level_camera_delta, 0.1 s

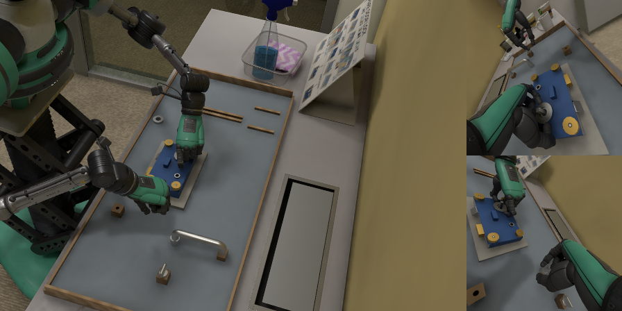R -116 977 739, 1 100 0, 94 -1 34, 5, tips 15 32 125, 16 61 126, 6 44 74, -10 40 66, -21 39 60. L -61 1041 970, -5 100 0, 1 0 100, 26, tips 17 -18 107, 17 -74 107, 6 -45 65, -10 -41 58, -22 -41 52. Base. Camera 1838, 6 72 69, 100 -8 0

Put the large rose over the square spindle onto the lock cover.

R500500500500500500501t500500500i500499500m500500500r500500499l500500500 L500500500500500500504t499503501i499496501m500501504r500500502l500501502 B500500500
